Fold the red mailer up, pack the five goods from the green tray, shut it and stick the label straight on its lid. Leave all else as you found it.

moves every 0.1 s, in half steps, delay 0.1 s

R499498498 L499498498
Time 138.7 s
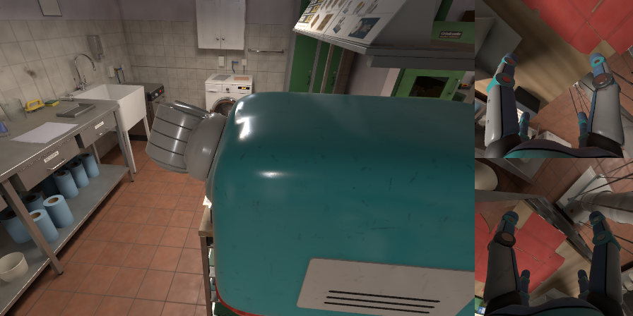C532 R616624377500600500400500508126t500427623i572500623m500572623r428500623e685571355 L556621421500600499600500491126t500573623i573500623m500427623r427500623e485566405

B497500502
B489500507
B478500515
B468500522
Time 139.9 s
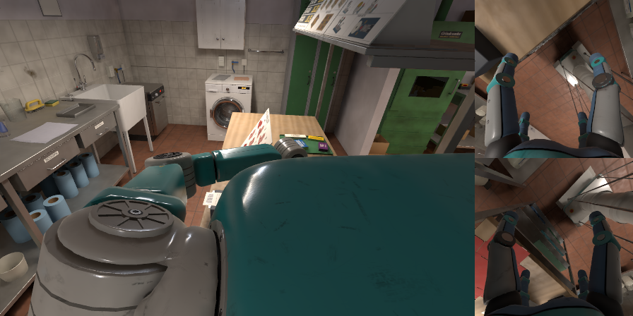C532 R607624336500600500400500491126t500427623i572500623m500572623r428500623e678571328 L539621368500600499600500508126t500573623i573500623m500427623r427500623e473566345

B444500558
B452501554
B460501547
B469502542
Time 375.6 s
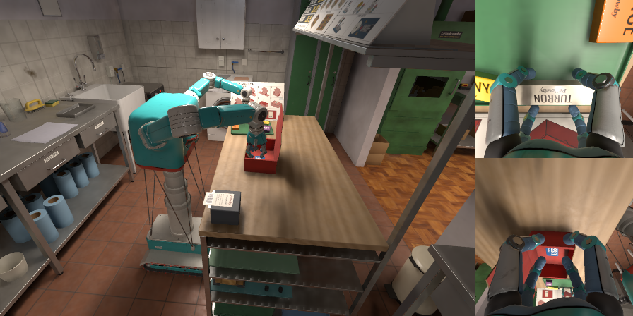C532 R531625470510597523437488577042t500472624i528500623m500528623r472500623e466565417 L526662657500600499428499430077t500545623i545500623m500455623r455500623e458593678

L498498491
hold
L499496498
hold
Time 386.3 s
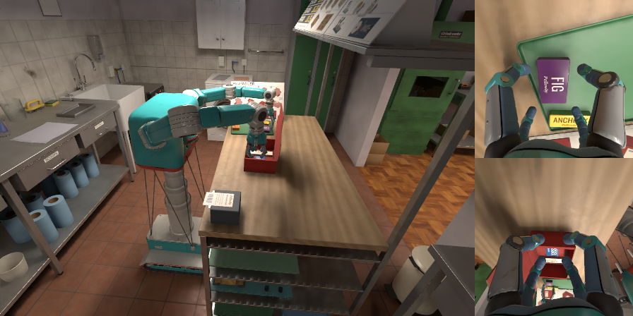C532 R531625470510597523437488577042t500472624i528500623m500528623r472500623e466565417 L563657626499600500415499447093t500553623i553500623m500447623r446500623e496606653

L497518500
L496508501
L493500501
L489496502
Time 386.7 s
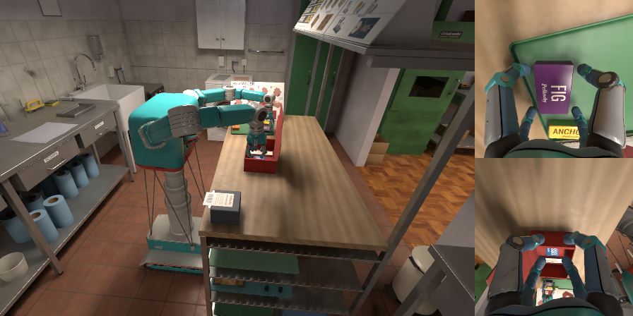C532 R531625470510597523437488577042t500472624i528500623m500528623r472500623e466565417 L563662627500600499416500446093t500553623i553500623m500447623r446500623e495608653

L484496503
L481496503
L481498503
L491506502
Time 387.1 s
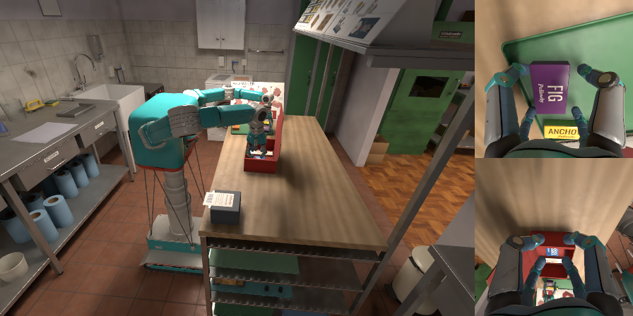C532 R531625470510597523437488577042t500472624i528500623m500528623r472500623e466565417 L560661627500600499416500446093t500553623i553500623m500447623r446500623e493608656

L500512500
hold
L500500500
hold
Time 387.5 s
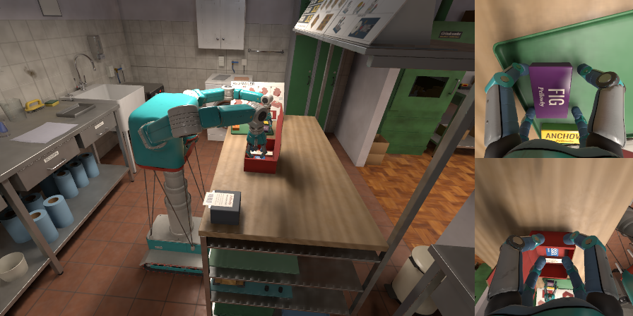C532 R531625470510597523437488577042t500472624i528500623m500528623r472500623e466565417 L560664627500600499416500446093t500553623i553500623m500447623r446500623e493609656

hold
Lt500494500i496500500m500504500r505500500
Lt500487500i488500500m500512500r512500500
Li488500500m500512500r512500500
Li488500500m500512500r512500500
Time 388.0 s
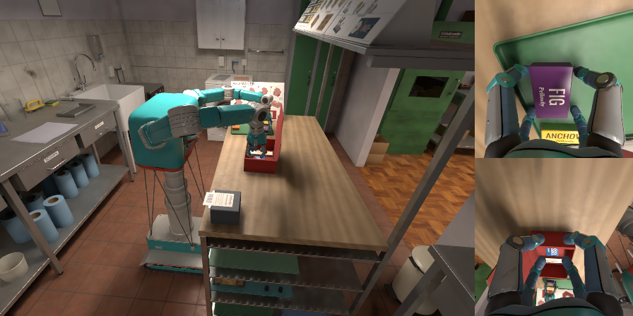C532 R531625470510597523437488577042t500472624i528500623m500528623r472500623e466565417 L560664627500600499416500446079t500545623i548500623m500453623r453500623e493609656

Lt500507500i499500500m500501500r501500500
Lt500499500i490500499m500510499r510500499
Lt500491498i480500496m500519496r519500496
Lt500484498i474500494m500526494r527500494
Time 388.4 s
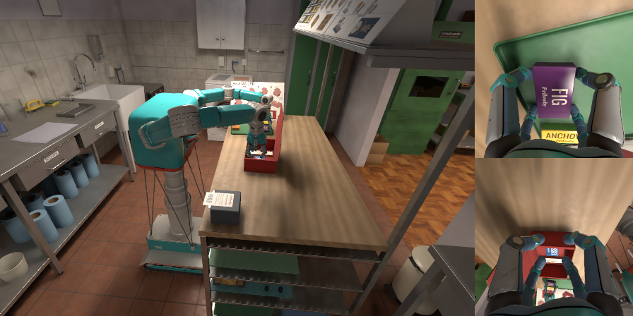C532 R531625470510597523437488577042t500472624i528500623m500528623r472500623e466565417 L560664627500600499416500446075t500546623i543500623m500457623r456500623e493609656

Li477500494
Lr526500494
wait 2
L500470500
L497444497
L491422484500498500500
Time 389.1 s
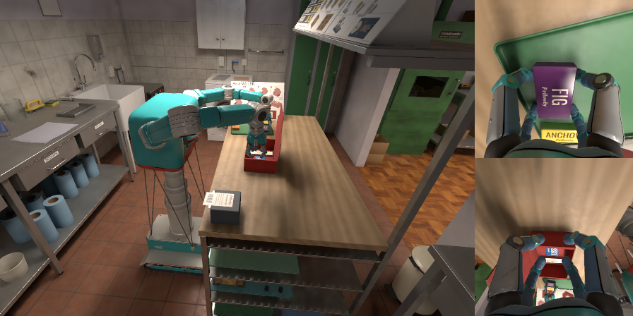C532 R531625470510597523437488577042t500472624i528500623m500528623r472500623e466565417 L560662627500600499416499446072t500544623i541500623m500459623r457500623e493608656

L484414463
L476428442500498500500
L467450422500496500500
L464468409500496500500
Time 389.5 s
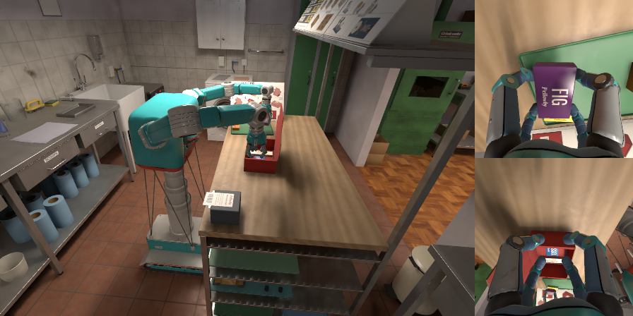C532 R531625470510597523437488577042t500472624i528500623m500528623r472500623e466565417 L557645619500600499416500445072t500544623i541500623m500459623r457500623e494601655

L463478405500496500500
L463484405
L463484405500498500500
L465486404500496500500
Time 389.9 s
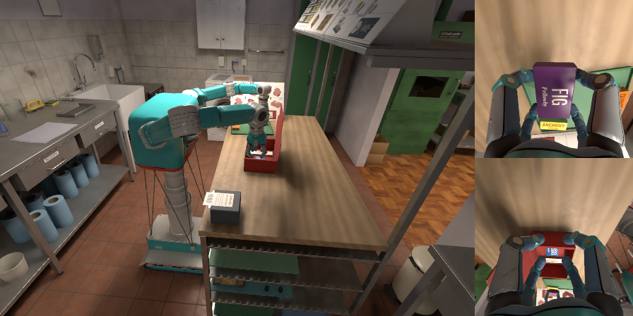C532 R531625470510597523437488577042t500472624i528500623m500528623r472500623e466565417 L549641599500600500418500443072t500544623i541500623m500459623r457500623e498600650

L467486404m499524494
L473488402498498501500m499524494
L478490401498496501500m499524494
L485494400m498524494
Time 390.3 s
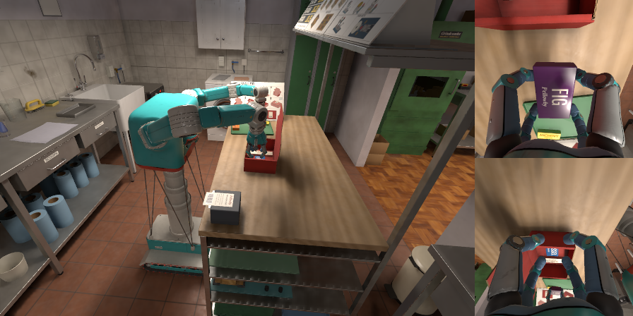C532 R531625470510597523437488577042t500472624i528500623m500528623r472500623e466565417 L542638578500600500419500441072t500544623i541500623m500459623r457500623e504599638

L490496400499498498500m498524494
L495498399499496498500m498524494
L499500398m498524494
L502500398500498500500m498524494
